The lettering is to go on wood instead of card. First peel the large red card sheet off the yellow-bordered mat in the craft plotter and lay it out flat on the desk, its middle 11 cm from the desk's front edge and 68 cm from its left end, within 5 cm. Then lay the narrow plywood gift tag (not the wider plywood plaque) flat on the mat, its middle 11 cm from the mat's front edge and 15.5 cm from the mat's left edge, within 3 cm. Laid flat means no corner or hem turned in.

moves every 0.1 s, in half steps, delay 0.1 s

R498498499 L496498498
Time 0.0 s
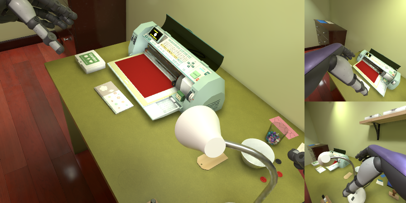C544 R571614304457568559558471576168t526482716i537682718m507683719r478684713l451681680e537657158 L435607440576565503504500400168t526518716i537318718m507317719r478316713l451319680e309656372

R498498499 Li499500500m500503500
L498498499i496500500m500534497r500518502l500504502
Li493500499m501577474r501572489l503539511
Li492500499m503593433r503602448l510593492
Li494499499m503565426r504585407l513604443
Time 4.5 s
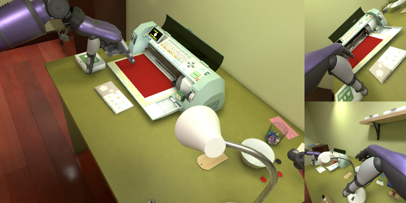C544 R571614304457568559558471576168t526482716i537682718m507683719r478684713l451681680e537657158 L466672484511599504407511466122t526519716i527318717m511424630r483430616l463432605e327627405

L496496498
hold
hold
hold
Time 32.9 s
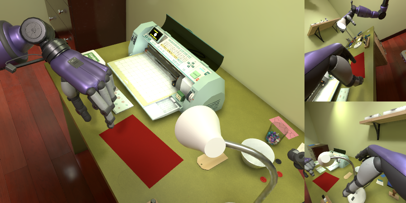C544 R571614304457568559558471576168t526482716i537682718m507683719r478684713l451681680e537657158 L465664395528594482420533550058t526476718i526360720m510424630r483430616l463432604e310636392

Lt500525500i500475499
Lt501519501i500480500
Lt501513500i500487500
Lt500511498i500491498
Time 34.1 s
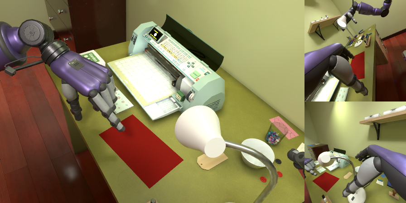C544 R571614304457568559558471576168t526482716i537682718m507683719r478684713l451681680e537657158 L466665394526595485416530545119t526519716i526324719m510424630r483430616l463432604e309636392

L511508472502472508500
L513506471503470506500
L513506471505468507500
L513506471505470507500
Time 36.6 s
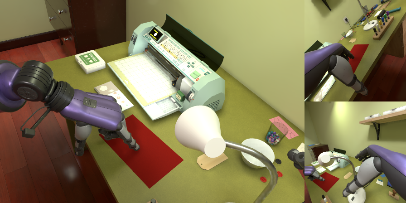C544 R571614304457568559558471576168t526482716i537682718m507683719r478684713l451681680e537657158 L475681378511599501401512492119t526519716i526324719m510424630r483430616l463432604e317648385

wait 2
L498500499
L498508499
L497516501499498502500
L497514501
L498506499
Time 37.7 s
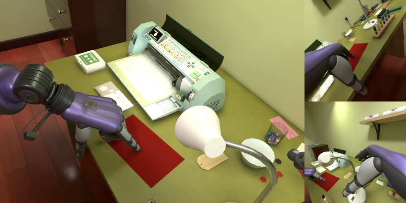C544 R571614304457568559558471576168t526482716i537682718m507683719r478684713l451681680e537657158 L476684378512599501401512491121t526519716i526320718m510424630r483430616l463432604e316649384

L496506495
L493506492
L491502484
L489502478i501501501
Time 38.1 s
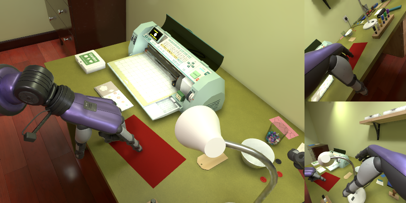C544 R571614304457568559558471576168t526482716i537682718m507683719r478684713l451681680e537657158 L475685377511599501401511491124t526519716i526313715m510424630r483430616l463432604e316649384

L486504475i501503501
L486504475i501504502
L486504475i501506502
L487506477i501506502
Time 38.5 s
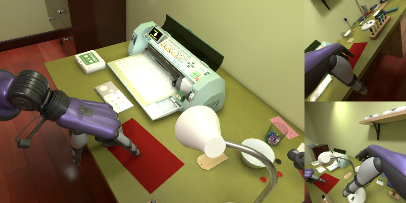C544 R571614304457568559558471576168t526482716i537682718m507683719r478684713l451681680e537657158 L473685372512599501401512490124t526519716i526313715m510424630r483430616l463432604e314650382

L489506483i501507503
L490508488i501507503
hold
Li501508503
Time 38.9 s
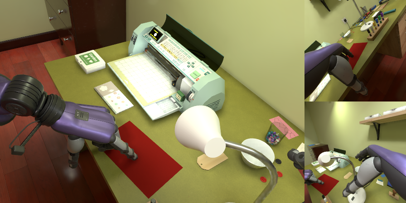C544 R571614304457568559558471576168t526482716i537682718m507683719r478684713l451681680e537657158 L471685369513599501401513490124t526519716i526314716m510424630r483430616l463432604e312651380

Li502508503
Li502508503
L498498499500500500500i502509503
L496492498501500503500
L494484499500502509500
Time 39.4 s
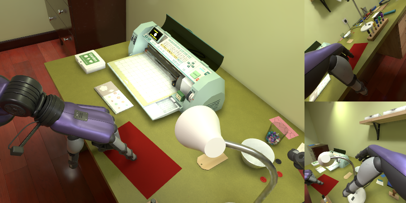C544 R571614304457568559558471576168t526482716i537682718m507683719r478684713l451681680e537657158 L472685368515599501402515490121t526519716i527319718m510424630r483430616l463432604e310651379

L496468503498504508500i500501500
L499450506498506504500i499496499
L501434512501510498500i499494498
L503426520500516496500
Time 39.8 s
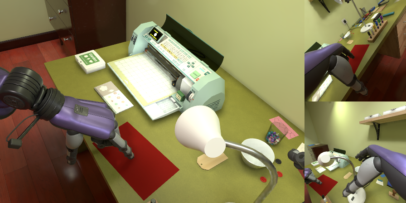C544 R571614304457568559558471576168t526482716i537682718m507683719r478684713l451681680e537657158 L471679369511599501401511492119t526519716i527323719m510424630r483430616l463432604e314648384

L509428530498522490500
L514436537498526487500i500499500
L515450535496524486500e510476524
L514460533497520485500e512492511
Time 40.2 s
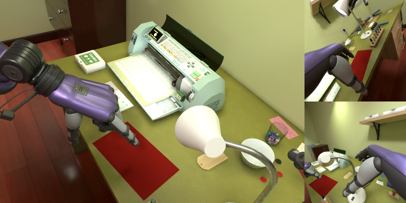C544 R571614304457568560559471576168t526482716i537682718m507683719r478684713l451681680e537657158 L473664374517599499402517509122t526519716i527318717m510424630r483430616l463432604e314637394

L508480520497510489500
L501494507
hold
hold
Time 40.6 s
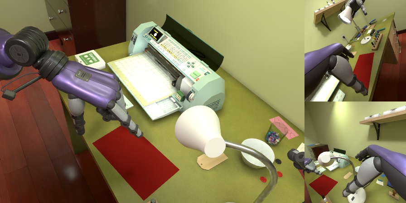C544 R571614304457568559558471576168t526482716i537682718m507683719r478684713l451681680e537657158 L476659378523597495405524519122t526519716i527318718m510424630r483430616l463432604e313635395

hold
hold
hold
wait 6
L513492498505504498500t500490502i500504501
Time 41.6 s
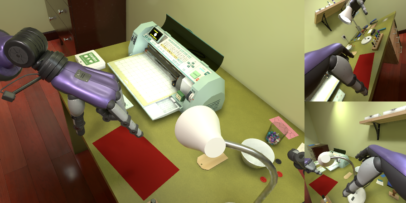C544 R571614304457568559558471576168t526482716i537682718m507683719r478684713l451681680e537657158 L476659378523597495405524518122t526519716i527318718m510424630r483430616l463432604e313635394

L532484495511506497500t500483502i499511502
L549482492514508494500t500484501i500512501
L560484489518510492500t500490500i500514501
L569492485523514487500t500490500i500512500
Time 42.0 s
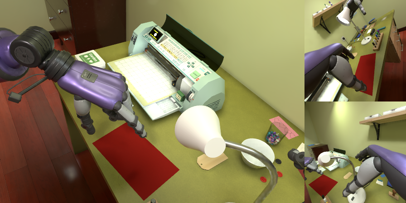C544 R571614304457568559559471576168t526482716i537682718m507683719r478684713l451681680e537657158 L483657378525597501406524523100t527503718i526329720m510424630r483430616l463432604e321636397

L576500481526516485500t500488500i500512500
L578508478529518484500t500489500i500511500
L576512477527518483500t500490500i500511500
L575516479526520482500t500491500i500512500
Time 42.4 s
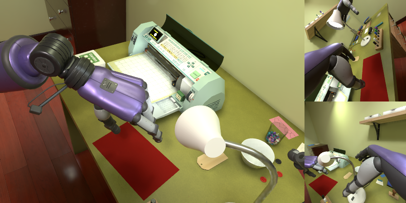C544 R571614304457568559559471576168t526482716i537682718m507683719r478684713l451681680e537657158 L500657376531594517411523539079t526490718i527345720m510424630r483430616l463432604e339641398

L575518479523520483500t500491500i500511500
L575518479521518486500t500491500i500512500e567532477
L572518480521518486500t500491500i500512500e566528479
L568518482520518488500t500491500i500512495e559520484
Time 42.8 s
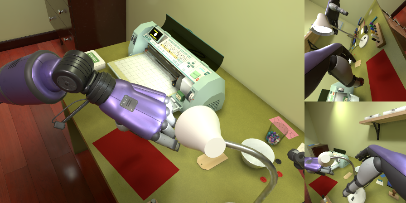C544 R571614304457568559559471576168t526482716i537682718m507683719r478684713l451681680e537657158 L518661372541586528419520555061t527479718i527360720m510424630r483430616l463432604e353647396

L563518484519518490500t500491499i500512487
L560516485516518491500t500490493i500506491
L557516483516518491500t500490487i500503491
L555518486515518492500t501497497i500501500
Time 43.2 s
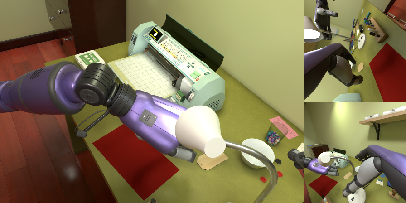C544 R571614304457568559559471576168t526482716i537682718m507683719r478684713l451681680e537657158 L534664370549579535428514568040t527466716i527376709m510424630r483430616l463432604e365648394

L553518490515516492500t500497505i501508499m500500496r500499496l500500497
L548516496513514493500t500499496i500501499m501500500r500500499l500500501
L539516498510512494500t500492491i500504498m500500499r500500499l501500500
L533514502507508495500t500488489i501507497m500500496r500499496l501499497
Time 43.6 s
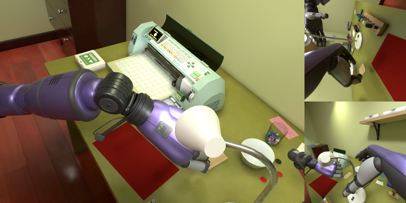C544 R571614304457568559559471576168t526482716i537682718m507683719r478684713l451681680e537657158 L546668368556573539437507577032t528460713i528380707m511424628r483429614l463432602e375648393

L530514503505506496500t500486494i501512497r500500495
L529516504504506497500t501492498i501508498m500500494r500500495l501499496
L528516506504506497500t500499500i500502500m500500494r500499495l501499496
L528516508505506498500t499514501i498488501m500501506r500500504l500502504
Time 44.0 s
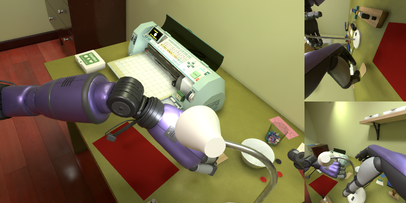C544 R571614304457568559559471576168t526482716i537682718m507683719r478684713l451681680e537657158 L554672369559571539441504581013t528446701i529389704m511424623r483429610l463430599e380647393

L528516508505506498500m500500509r500501507l501502505
L528516508504506497500t500508500l500501506
L527516510504504497500t500503500
L524516510505504498500
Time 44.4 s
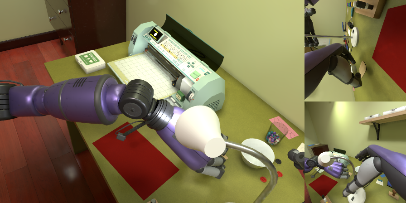C544 R571614304457568559559471576168t526482716i537682718m507683719r478684713l451681680e537657158 L561676371561569539445501583032t527459702i527377705m511424629r483430614l463432603e385646392

L520514506505504498500t500501500
L511506501
Lt500499500
Lt499500500
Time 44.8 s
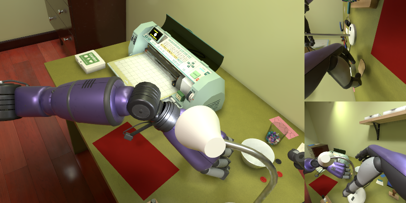C544 R571614304457568559559471576168t526482716i537682718m507683719r478684713l451681680e537657158 L566679373562567540447498585033t527459703i527377705m511424630r483430615l463432604e389645392

Lt499500500
Lt500501500
L498500499
L498500499
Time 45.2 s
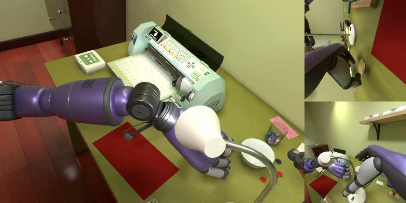C544 R571614304457568559558471576168t526482716i537682718m507683719r478684713l451681680e537657158 L566678373562567540447499585033t527459703i527376705m511424630r483430615l463432604e388646392

L498500499
hold
hold
hold
L498506499
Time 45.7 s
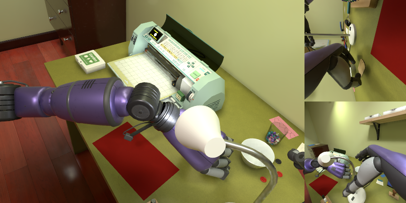C544 R571614304457568559558471576168t526482716i537682718m507683719r478684713l451681680e537657158 L566679373562567540447499585033t527460703i527376705m511424630r483430615l463432604e388646392

L501514498
L501518498
L501516498
L498512499
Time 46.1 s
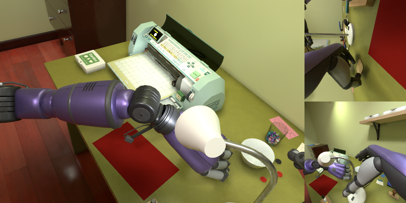C544 R571614304457568559558471576168t526482716i537682718m507683719r478684713l451681680e537657158 L566682373562567540447499585033t527460703i527376705m511424630r483430615l463432604e388646391

L496508498
L496506498
Lt501500500
L498506499
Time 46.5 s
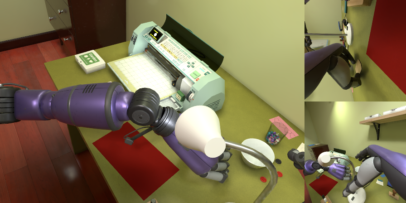C544 R571614304457568559558471576168t526482716i537682718m507683719r478684713l451681680e537657158 L566684373563567540447499585033t526460703i527377705m511424630r483430615l463432604e388647390

Lt502498499i501505493
L502510501t503494493i502505493
L505512503i501505495
L506510501i501504499
Li500504500
